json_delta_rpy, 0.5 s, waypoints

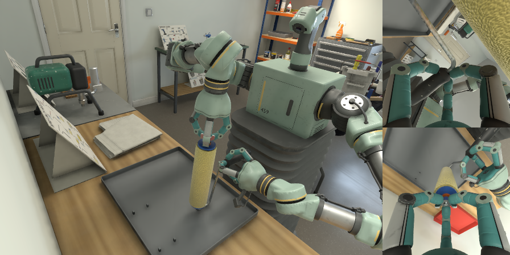R 480 28 298, 2 -4 -100, -18 98 -4, 13, tips 0 -15 132, 12 6 132, -13 8 132. L 374 14 170, 0 -99 -12, 97 -3 25, 21, tips 0 16 127, 22 -10 132, -15 -4 130. Base. Camera 874 413 654, -57 -65 -50, -78 63 6

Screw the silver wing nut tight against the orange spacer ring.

{"right": {"position": {"x": 0.1, "y": 0.6, "z": 1.0}, "rotation": {"roll": 2.1, "pitch": -1.2, "yaw": -49.8}, "grip": 0.14, "thumb": {"thumb_x": 0.0, "thumb_y": -4.0, "thumb_z": 0.3}, "index": {"index_x": 3.4, "index_y": 2.4, "index_z": 0.4}, "middle": {"middle_x": -3.5, "middle_y": 1.7, "middle_z": 0.5}}, "left": {"position": {"x": -0.5, "y": 0.1, "z": 0.2}, "rotation": {"roll": 0.2, "pitch": -0.1, "yaw": 0.0}, "grip": 0.05, "thumb": {"thumb_x": 0.0, "thumb_y": -5.5, "thumb_z": -4.5}, "index": {"index_x": -22.8, "index_y": 11.1, "index_z": -16.9}, "middle": {"middle_x": 16.1, "middle_y": -0.9, "middle_z": -8.1}}, "base": {"forward": 0.1, "left": 0.1, "turn_left": 0.0}}
